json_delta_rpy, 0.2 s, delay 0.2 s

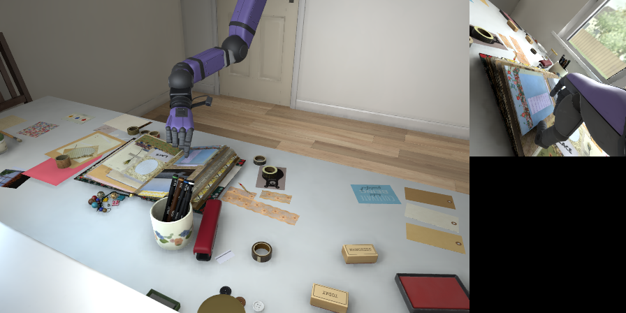R 627 21 32, 32 12 -94, 76 56 33, 33, tips 14 12 110, 15 83 111, 6 36 87, -9 32 78, -18 32 71. Base. Camera 1269 508 511, -76 -39 -52, -45 89 -1

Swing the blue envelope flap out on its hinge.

{"arm": {"position": {"x": 0.2, "y": 0.1, "z": 23.2}, "rotation": {"roll": -1.6, "pitch": -1.2, "yaw": 0.1}}}
